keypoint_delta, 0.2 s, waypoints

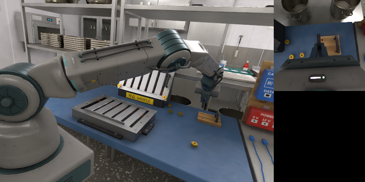R 406 287 795, 25 82 51, 91 -1 -42, 11. Base. Camera 1221, 3 32 95, 99 -11 0

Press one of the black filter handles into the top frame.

R449494498508500496488500505 B500500500
